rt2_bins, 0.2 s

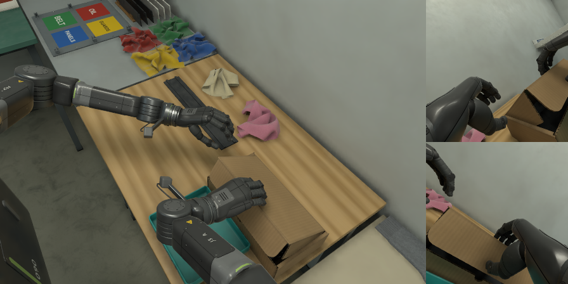R 497 -34 143, 54 -1 -84, 84 -2 54, 49, tips 15 15 124, 21 79 126, 4 80 125, -13 78 122, -28 77 109. L 554 153 146, 42 -62 -66, -58 38 -72, 38, tips 15 -20 124, 21 -73 125, 4 -73 125, -12 -74 122, -27 -76 109. Base. Camera 204 -342 841, 36 55 -76, 84 -54 0

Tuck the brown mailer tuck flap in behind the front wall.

0 128 128 126 128 118 128 168 128 129 128 128 127 127 128 127 127 128 128 128 128 126 128 127 132 128 128 128 128 156 128 128 128 128 128 128 128 128 128 128 128 128 128 128 128 128 128 128
